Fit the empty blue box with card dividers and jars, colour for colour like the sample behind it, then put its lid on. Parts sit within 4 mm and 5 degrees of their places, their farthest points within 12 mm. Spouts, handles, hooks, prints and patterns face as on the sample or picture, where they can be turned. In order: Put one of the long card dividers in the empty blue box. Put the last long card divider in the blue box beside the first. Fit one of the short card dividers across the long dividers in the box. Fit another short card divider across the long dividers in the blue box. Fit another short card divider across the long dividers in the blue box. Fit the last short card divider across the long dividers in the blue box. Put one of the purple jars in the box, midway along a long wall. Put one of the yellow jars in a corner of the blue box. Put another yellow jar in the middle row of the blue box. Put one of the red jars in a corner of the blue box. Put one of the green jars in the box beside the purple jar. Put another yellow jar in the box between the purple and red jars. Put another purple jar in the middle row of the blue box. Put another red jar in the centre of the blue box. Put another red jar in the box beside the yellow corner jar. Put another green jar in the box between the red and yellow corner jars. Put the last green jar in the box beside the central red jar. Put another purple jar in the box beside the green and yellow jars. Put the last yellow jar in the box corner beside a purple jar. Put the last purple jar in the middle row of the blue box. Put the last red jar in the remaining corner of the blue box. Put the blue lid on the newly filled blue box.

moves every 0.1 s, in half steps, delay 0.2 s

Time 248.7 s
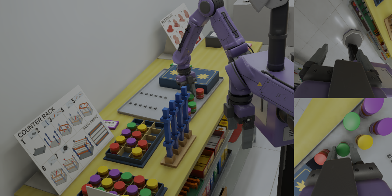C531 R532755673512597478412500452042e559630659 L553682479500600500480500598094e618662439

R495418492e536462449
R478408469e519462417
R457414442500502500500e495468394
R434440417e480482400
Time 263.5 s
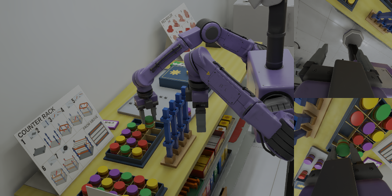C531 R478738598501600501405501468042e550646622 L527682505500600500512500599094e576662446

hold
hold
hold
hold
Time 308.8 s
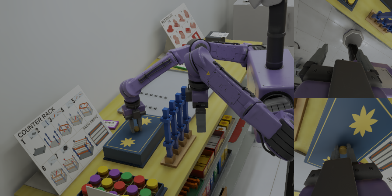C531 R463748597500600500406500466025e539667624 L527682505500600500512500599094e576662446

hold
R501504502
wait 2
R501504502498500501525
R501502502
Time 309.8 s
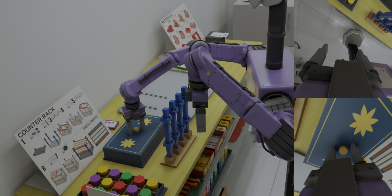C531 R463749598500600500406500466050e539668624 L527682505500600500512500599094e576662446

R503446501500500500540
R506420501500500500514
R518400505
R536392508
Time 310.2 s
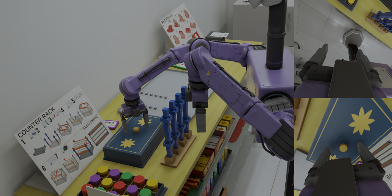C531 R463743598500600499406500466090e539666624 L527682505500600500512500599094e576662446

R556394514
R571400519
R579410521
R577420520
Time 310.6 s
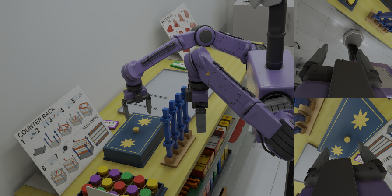C531 R469726599499600499406499466094e545653627 L527682505500600500512500599094e576662446

R562438516
R542458511
R523478507
R509490504
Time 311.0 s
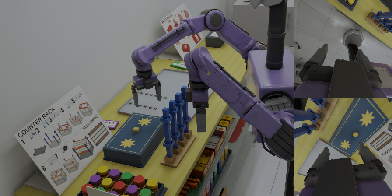C531 R481714602499600499406499466094e555638632 L527682505500600500512500599094e576662446

hold
hold
hold
hold
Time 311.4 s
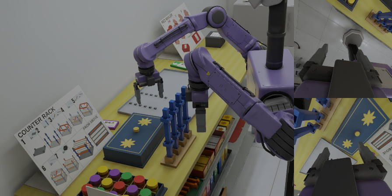C531 R482712602500600499406500466094e558636633 L527682505500600500512500599094e576662446

hold
hold
hold
hold
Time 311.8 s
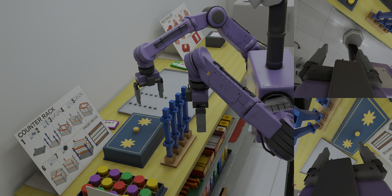C531 R482712602500600499406500466094e558636633 L527682505500600500512500599094e576662446

hold
hold
hold
hold
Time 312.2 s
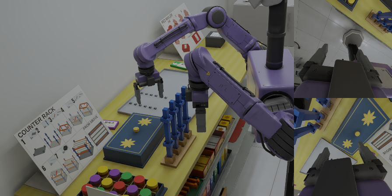C531 R482712602500600499406500466094e558636633 L527682505500600500512500599094e576662446

done
